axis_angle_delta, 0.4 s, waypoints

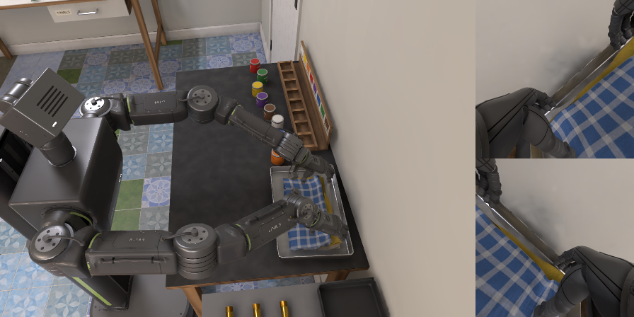R 733 -81 39, 4 0 -100, 100 -1 4, 72, tips 13 -3 104, 17 82 105, 3 82 105, -11 82 102, -23 82 89. L 735 103 39, 4 0 -100, -100 1 -4, 72, tips 13 3 105, 18 -82 105, 4 -82 105, -11 -82 102, -23 -82 89. Base. Camera 501 -534 998, -2 62 -79, 100 -3 -5

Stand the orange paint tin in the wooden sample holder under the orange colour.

right position: 0.2 0.0 0.0; gripper: 7.3; thumb: 0.0 -0.1 0.0; index: 0.0 0.1 0.0; middle: 0.0 0.0 0.0; ring: 0.0 0.0 0.0; little: 0.0 0.0 0.0
left position: 0.3 0.0 0.0; gripper: 7.3; thumb: 0.0 0.0 0.0; index: 0.0 0.0 0.0; middle: 0.0 0.1 0.0; ring: -0.1 0.1 0.0; little: 0.0 0.0 0.0
base: 0.0 0.0 0.0
